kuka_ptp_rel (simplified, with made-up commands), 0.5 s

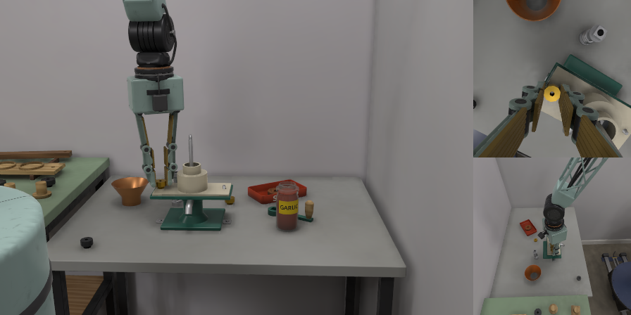R joints 53 52 102 0 26 150, 499 -628 122, -1 0 -100, -39 -92 0, 25. Torso joints 150. Base. Camera -550 45 512, 72 -64 -27, -66 -75 -1

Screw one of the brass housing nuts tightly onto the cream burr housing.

PTP_REL {A1 -0.04, A2 -0.04, A3 0.10, A4 -0.13, A5 -0.26, A6 12.05}
GRIP(0.4)
